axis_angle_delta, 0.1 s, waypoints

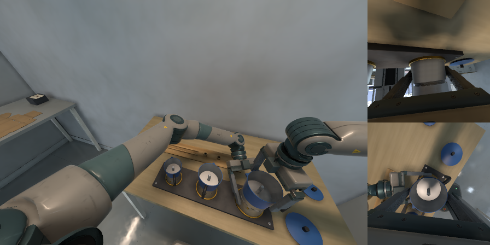R 408 -206 178, 0 0 -100, -96 -28 0, 128. L 410 -205 49, -81 -34 -48, 39 -92 -1, 105. Base. Camera 139 20 640, 75 21 -63, 26 -96 0

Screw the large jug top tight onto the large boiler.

right position: 0.0 0.0 2.0; rotation: 0.02 0.02 1.00 3.0
left position: 0.0 0.0 0.0; rotation: -0.73 -0.68 0.01 0.5; gripper: 9.5
base: 0.0 0.0 0.0
